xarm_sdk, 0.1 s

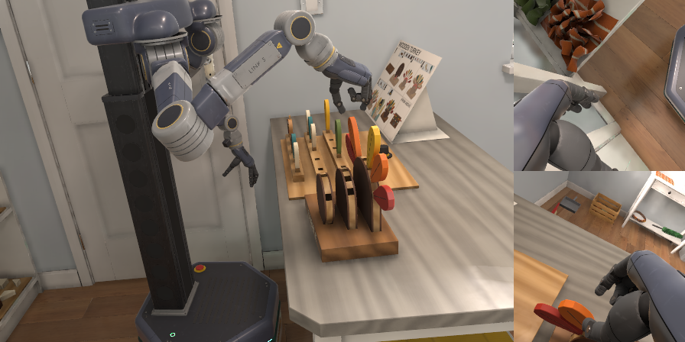R 521 -262 1017, 2 24 -97, 99 13 5, 19, tips 15 23 124, 15 70 126, 7 43 74, -10 41 66, -22 39 60. L 92 359 562, -42 0 -91, -91 0 42, 96, tips 15 12 123, 21 -106 124, 4 -106 125, -13 -107 122, -28 -104 102. Base. Camera 469 -1275 1310, -17 90 -40, 99 13 -11
right.set_servo_cartesian([520.9, -262.0, 1016.6, 177.1, -13.7, 98.0])
right.set_gripper_position(166)
right.move_thumb(14.7, 23.2, 124.2)
right.move_index(15.1, 70.3, 125.5)
right.move_middle(6.7, 43.4, 73.5)
right.move_ring(-10.3, 40.7, 66.1)
right.move_little(-21.6, 39.1, 59.6)
left.set_servo_cartesian([92.0, 359.4, 562.5, 155.1, 0.1, -90.0])
left.set_gripper_position(850)
left.move_thumb(15.1, 12.1, 123.1)
left.move_index(21.1, -105.7, 124.2)
left.move_middle(4.0, -106.2, 125.3)
left.move_ring(-12.5, -106.9, 121.5)
left.move_little(-28.1, -104.4, 102.2)
base.move(0.0, 0.0, 0.0)

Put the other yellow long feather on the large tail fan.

right.set_servo_cartesian([512.1, -210.4, 1008.9, 177.1, -13.2, 98.0])
right.set_gripper_position(163)
right.move_thumb(14.8, 23.2, 124.2)
right.move_index(14.7, 69.3, 125.5)
right.move_middle(5.9, 43.2, 73.1)
right.move_ring(-10.3, 40.7, 66.3)
right.move_little(-21.4, 39.2, 59.6)
left.set_servo_cartesian([91.9, 359.4, 562.5, 155.1, 0.1, -90.0])
base.move(0.0, 0.1, 0.0)
